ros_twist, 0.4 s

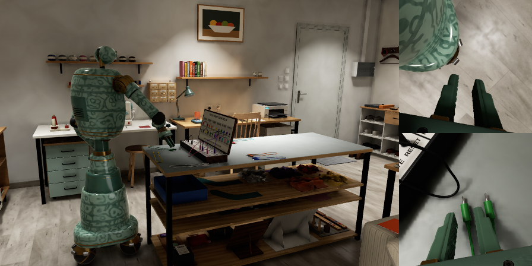R 378 -350 836, 11 -63 -77, -98 -19 1, 24. L 106 259 554, -19 0 -98, -1 100 0, 20. Base. Camera -1311 -1936 1404, 77 60 -20, 62 -79 1

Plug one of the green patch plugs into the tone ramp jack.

right_twist: {linear: {x: 0.006, y: -0.020, z: -0.053}, angular: {x: 0.01, y: -0.01, z: 0.00}}
right_gripper: {position: 0.000}
left_twist: {linear: {x: 0.000, y: 0.000, z: 0.000}, angular: {x: 0.00, y: 0.00, z: 0.00}}
left_gripper: {position: 0.020}
cmd_vel: {linear: {x: 0.000, y: 0.000}, angular: {z: 0.000}}
